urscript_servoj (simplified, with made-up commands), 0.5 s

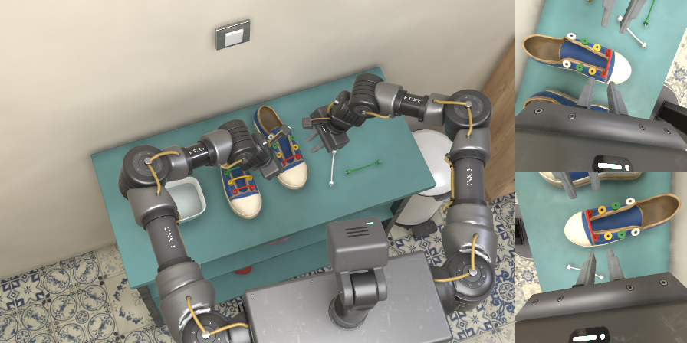R joints 88 26 -104 88 -55 5 49, 576 -121 907, 6 35 -93, 97 21 14, 21. L joints 88 13 -107 94 -48 -11 90, 550 -12 911, 20 -39 -90, -96 -24 -11, 25. Torso joints 773. Base. Camera -175 261 2674, 37 -11 -92, -23 -97 3
right: servoj([1.5296, 0.4602, -1.8190, 1.5359, -0.9579, 0.0886, 0.8550])
right: rq_move(206)
left: servoj([1.5387, 0.2329, -1.8642, 1.6486, -0.8299, -0.1878, 1.5769])
left: rq_move(198)
set_torso([0.773])
set_base([0.000, 0.000, 0.0000])

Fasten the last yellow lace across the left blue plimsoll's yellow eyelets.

right: servoj([1.5372, 0.4151, -1.9281, 1.2110, -1.1003, 0.1643, 0.9516])
right: rq_move(185)
left: servoj([1.6221, 0.1186, -1.8514, 1.4086, -0.9907, 0.0947, 1.5700])
left: rq_move(191)
set_base([0.000, 0.000, -0.0002])
